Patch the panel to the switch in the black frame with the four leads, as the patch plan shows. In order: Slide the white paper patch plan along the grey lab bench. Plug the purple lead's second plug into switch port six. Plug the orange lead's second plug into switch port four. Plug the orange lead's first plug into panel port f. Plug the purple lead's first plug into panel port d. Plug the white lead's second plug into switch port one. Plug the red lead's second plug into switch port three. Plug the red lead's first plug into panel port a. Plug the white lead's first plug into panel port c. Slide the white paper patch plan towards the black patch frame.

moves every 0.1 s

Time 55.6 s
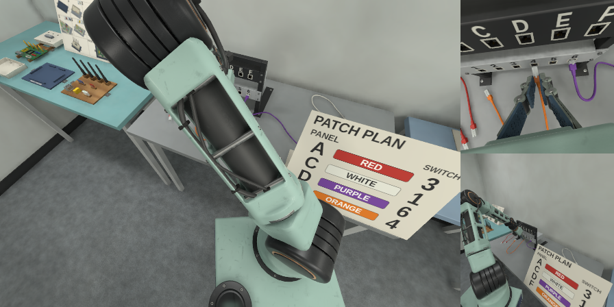C558 R495634408519584550596494473012e479524302

R502501503
R502502503
R501502503
R501501503
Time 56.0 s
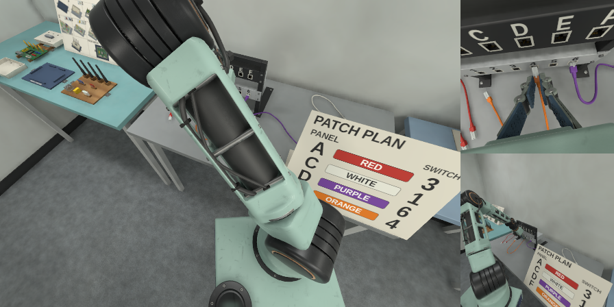C558 R496635409519584550596494473012e479524303

R501502503
R500500500
hold
hold
hold
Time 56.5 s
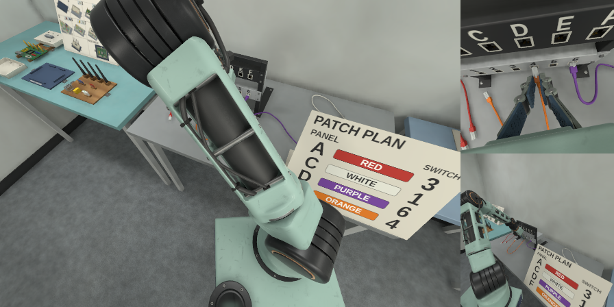C558 R496635409519584550596494473012e479524303

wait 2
R501500500
R502501500
R501500501496503501500
R500498503491507502500
R500497504489508503500
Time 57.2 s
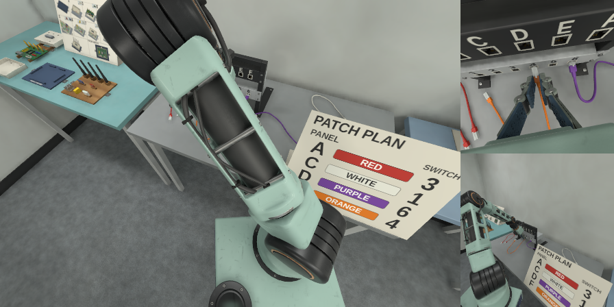C558 R496634410520588544595494469012e480525306

R500497505491507504500
hold
R501499502499501500500
hold
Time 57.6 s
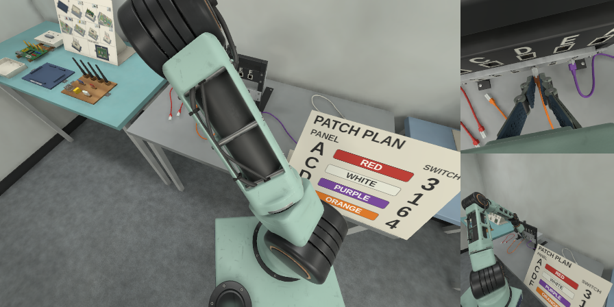C558 R496633411519592534593494464012e482527310

hold
R500500500502500499500
R499501497504499499500
R498499494507496498500
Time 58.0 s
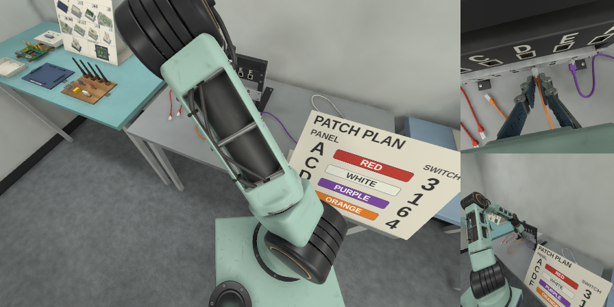C558 R496634410520591537593495464012e482526308

R497497491509494497500
R498497492509494496500
R498500493507495497500
R499501497504497498500
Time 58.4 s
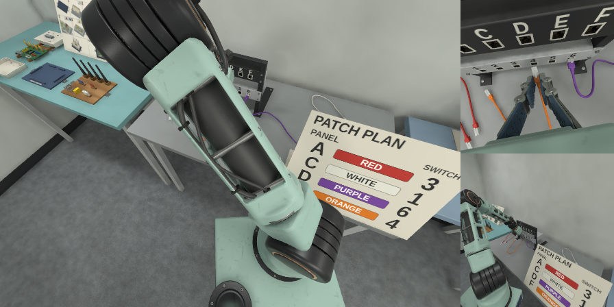C558 R495633407520585550596494472012e479523300

hold
R500500500500500500500
hold
hold
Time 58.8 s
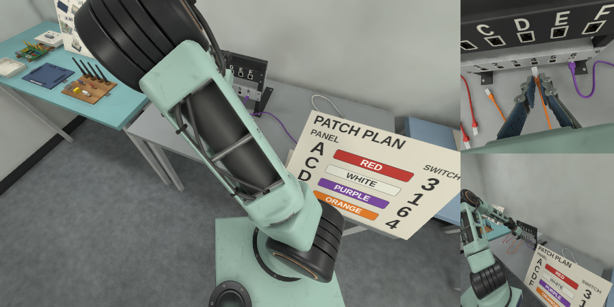C558 R495633407520584551596494473012e478523300

R501501501499501501500
R501502502498501501500
R502502503498501501500
R501502503
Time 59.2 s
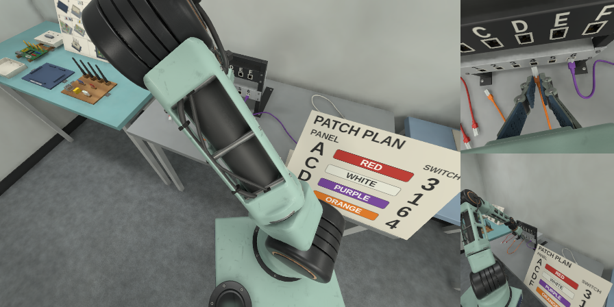C558 R495634407519585549596495471012e479523301

R501502503
R502502503
R502502503
R501502503
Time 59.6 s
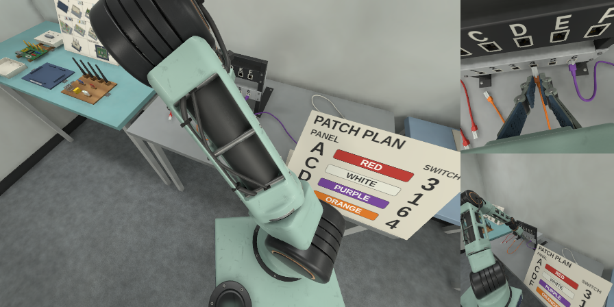C558 R496634409519585549596495471012e480524303

R501501502
R501501502
R501502503
R500500500
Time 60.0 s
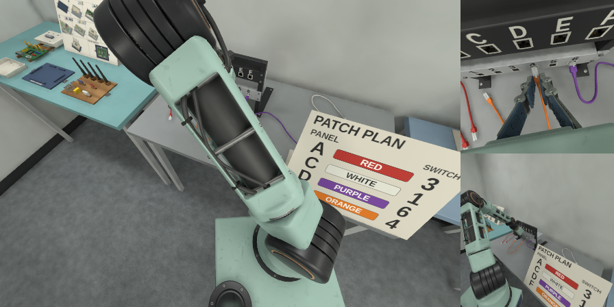C558 R496635410519585549596495471012e480525304

hold
hold
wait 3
R501501500
hold
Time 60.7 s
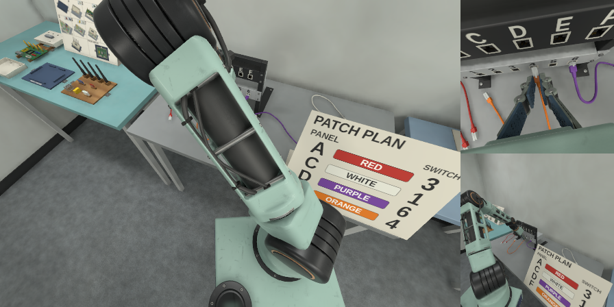C558 R496635409519585549596495471012e480524304

R501500501496503501500
R501498503491507503500
R500497504489508504500
R500497504490507504500
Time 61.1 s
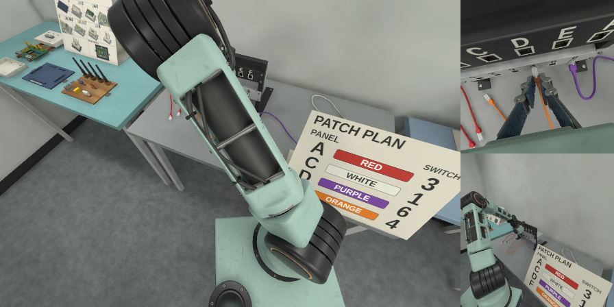C558 R496634410520590538593494465012e482526308

R501498503
R501499501499501501500
hold
hold
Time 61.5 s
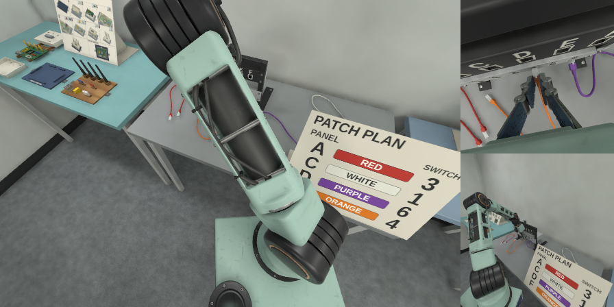C558 R496633411518593533592495462012e483527311

R501499503496502500500
R501498505493504501500
R502499506495503501500
R503500506
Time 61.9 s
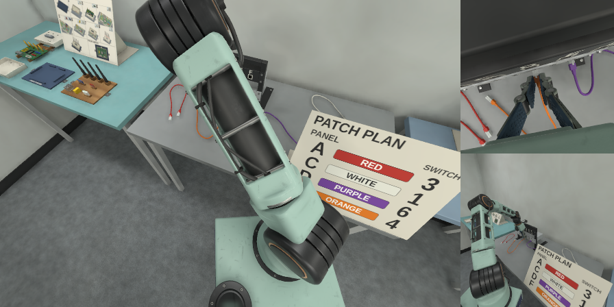C558 R496633412518595525591493459012e485529315

R503500506
R504500507
R505500509
R504501507
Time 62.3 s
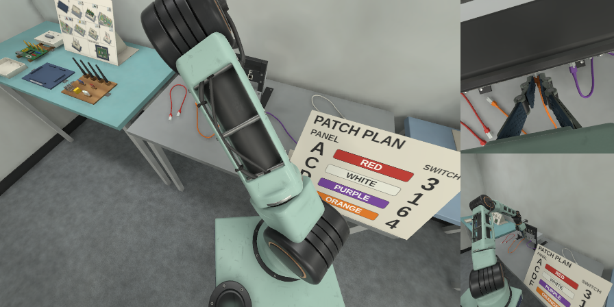C558 R497632414518595525591493459012e485530317

hold
R503501505
R502501502
R501501499
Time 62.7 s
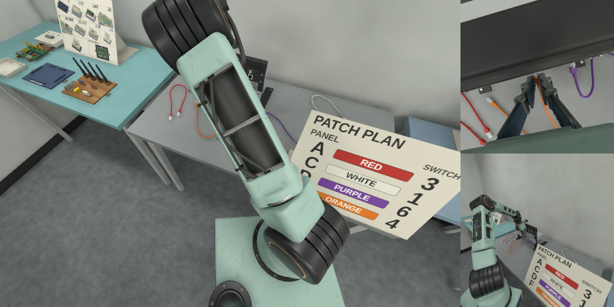C558 R497632414518595525591493459012e485530317

R500501499
hold
R501501499
hold
R501501499500501500518
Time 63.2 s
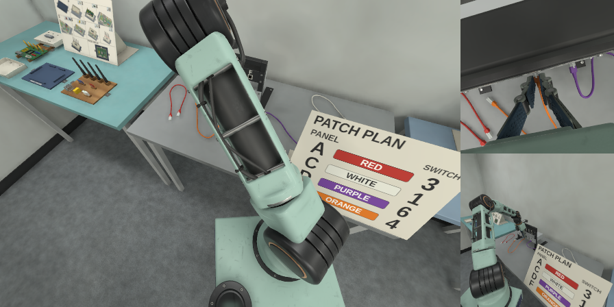C558 R497633413518595526591494459012e485529316

hold
hold
hold
R499499500
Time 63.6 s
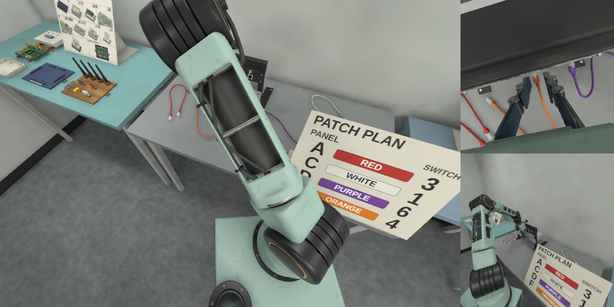C558 R497633413518595525591493459030e485530316

R498496498
R496492496500499500500
R489488493500496500500
R480487493501492500500
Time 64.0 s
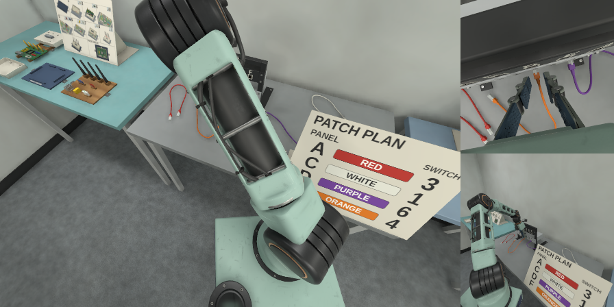C558 R495630411518595526592494461030e485527313

R464490496502484501500
R453496500502476502500
R446505504501472503500
R445515506501471503500
